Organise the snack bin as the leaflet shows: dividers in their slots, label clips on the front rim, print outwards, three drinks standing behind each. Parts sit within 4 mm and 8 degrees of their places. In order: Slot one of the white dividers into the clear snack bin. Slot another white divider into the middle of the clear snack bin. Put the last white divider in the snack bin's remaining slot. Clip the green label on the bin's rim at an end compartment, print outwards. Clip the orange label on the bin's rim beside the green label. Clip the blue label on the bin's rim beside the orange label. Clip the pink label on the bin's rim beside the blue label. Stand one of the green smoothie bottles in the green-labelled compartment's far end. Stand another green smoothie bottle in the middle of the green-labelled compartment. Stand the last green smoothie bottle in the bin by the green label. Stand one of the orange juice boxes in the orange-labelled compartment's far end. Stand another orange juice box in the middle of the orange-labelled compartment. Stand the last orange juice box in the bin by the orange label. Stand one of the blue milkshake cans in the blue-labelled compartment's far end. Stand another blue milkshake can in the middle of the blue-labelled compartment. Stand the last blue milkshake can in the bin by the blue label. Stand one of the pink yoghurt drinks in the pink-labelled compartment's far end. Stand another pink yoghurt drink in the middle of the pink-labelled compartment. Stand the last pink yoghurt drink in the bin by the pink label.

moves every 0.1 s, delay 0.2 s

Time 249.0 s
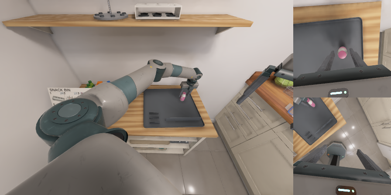C547 R596570296500600500571500429128e636505220 L585668410499599517600500508065e510574367 E545547

hold
L499500498501500500460
L499499498500500500460
L499499498500500500460
hold
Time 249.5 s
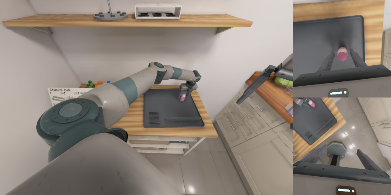C547 R596570296500600500571500429128e636505220 L585671410499598517600500508065e511577366 E545547

hold
L499498499500500500460
L499499499500500500490
L499499499500500500490
L499499499500500500490
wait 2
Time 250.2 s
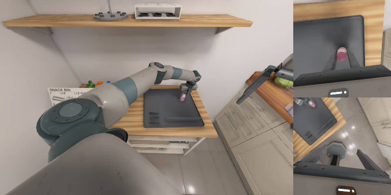C547 R596570296500600500571500429128e636505220 L585671410499599517600500508040e511577366 E545547

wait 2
L499488499
L497477499
L489464500
L476458501
L457465504
L442476505
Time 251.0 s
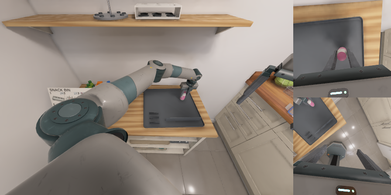C547 R596570296500600500571500429128e635505220 L584666410499598517600500508040e508574368 E545547

L431486506e434485524
L427490507e431487520
L426492507e432488516
L426493506
L426493506
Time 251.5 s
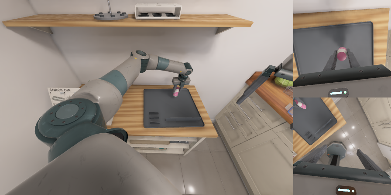C547 R596570296500600500571500429128e636505220 L564657412499598518600499508040e485565378 E545547

L426492506
L426493507
L426493506
L427493506
L427492506
